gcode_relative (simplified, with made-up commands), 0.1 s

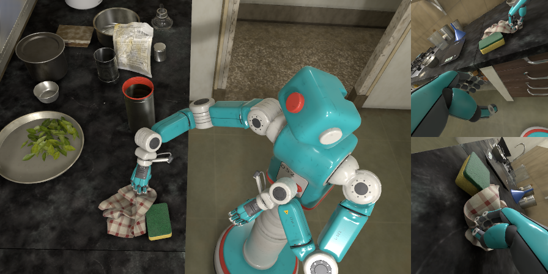R 360 -315 9, 2 1 -100, 86 51 2, 0, tips 11 32 79, 16 39 82, 3 38 81, -8 36 81, -18 37 72. L 234 -57 64, -6 -33 -94, -98 17 0, 36, tips 10 -8 82, 14 -54 83, 3 -54 83, -8 -55 80, -19 -56 72. Camera 657 142 1004, -46 -38 -80, -70 71 7

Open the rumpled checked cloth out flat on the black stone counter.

T1 G91 G1 X2.6 Y-0.7 Z8.8 A0.3 B-0.7 C-0.1 S0.0
T2 G91 G1 X0.7 Y-2.4 Z1.0 A-1.6 B0.2 C0.0 S35.9
